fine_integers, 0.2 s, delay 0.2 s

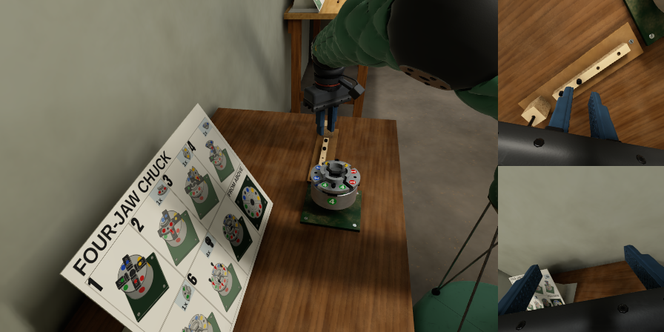R 552 -457 1307, 94 16 -30, 4 -93 -37, 110. L 560 -243 918, -1 1 -100, 90 43 0, 22. Camera 712 542 1416, 6 -79 -61, -100 -2 -8
55154,-45731,130694,-22781,2605,-16238,11000,56002,-24255,91796,-16703,-26510,-12,2176

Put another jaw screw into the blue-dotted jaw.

55123,-45651,130745,-22772,2582,-16259,11000,55981,-24851,89052,-15740,-27195,-37,2176
